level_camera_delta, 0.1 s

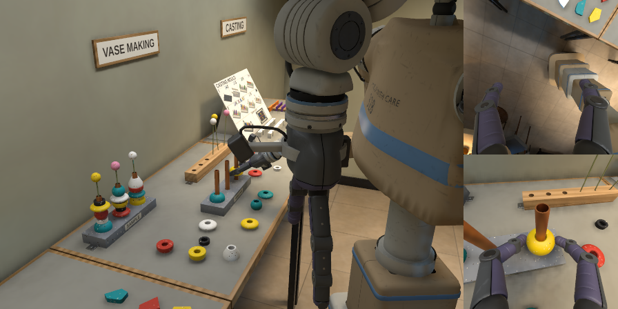R 16 575 1269, -69 57 45, 55 1 83, 45, tips 0 -31 146, 0 30 146. L 82 269 379, 0 100 0, -3 0 100, 126, tips 0 75 146, 0 -74 147. Base. Camera 640, 0 38 93, 100 1 0

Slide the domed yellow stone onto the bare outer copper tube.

R500519500500500500485t500507498i500489498 L500500500500500500500 B500500500
